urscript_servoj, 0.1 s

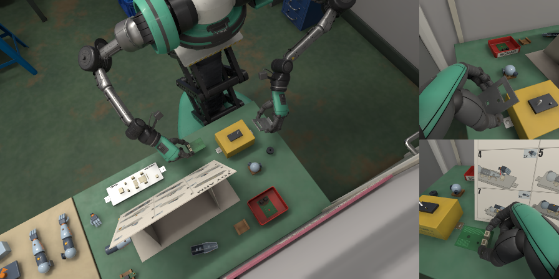R joints -39 48 28 122 93 -44 3, 365 -291 62, 1 67 -75, 100 -1 0, 17, tips 15 25 124, 16 70 125, 7 44 63, -10 42 56, -22 42 51. L joints 76 53 -93 128 25 -48 107, 438 6 104, 0 -57 -82, -100 1 0, 51, tips 15 -12 125, 23 -78 125, 6 -78 126, -10 -43 56, -22 -42 51. Torso joints 227. Base. Camera 789 -367 1070, -38 15 -91, 49 87 -6
servoj([-0.6739, 0.8316, 0.4947, 2.1295, 1.6234, -0.7630, 0.0448]) # right
rq_move(209) # right
set_thumb([0.015, 0.025, 0.124]) # right
set_index([0.016, 0.070, 0.125]) # right
set_middle([0.007, 0.044, 0.063]) # right
set_ring([-0.010, 0.042, 0.056]) # right
set_little([-0.022, 0.042, 0.051]) # right
servoj([1.3180, 0.9310, -1.6299, 2.2310, 0.4408, -0.8306, 1.8668]) # left
rq_move(119) # left
set_thumb([0.015, -0.012, 0.125]) # left
set_index([0.023, -0.078, 0.125]) # left
set_middle([0.006, -0.078, 0.126]) # left
set_ring([-0.010, -0.043, 0.056]) # left
set_little([-0.022, -0.042, 0.051]) # left
set_torso([0.227])
set_base([0.000, 0.000, 0.0000])

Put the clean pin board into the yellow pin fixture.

servoj([-0.6500, 0.8859, 0.4729, 2.2334, 1.5206, -0.7288, 0.2550]) # right
rq_move(248) # right
set_thumb([0.016, 0.039, 0.121]) # right
set_index([0.017, 0.056, 0.122]) # right
set_little([-0.021, 0.041, 0.052]) # right
servoj([1.3181, 0.9306, -1.6300, 2.2300, 0.4418, -0.8304, 1.8663]) # left
rq_move(158) # left
set_thumb([0.016, -0.027, 0.122]) # left
set_index([0.022, -0.070, 0.124]) # left
set_middle([0.006, -0.071, 0.125]) # left
set_ring([-0.010, -0.042, 0.056]) # left
set_little([-0.021, -0.042, 0.051]) # left
set_base([0.000, 0.000, 0.0002])
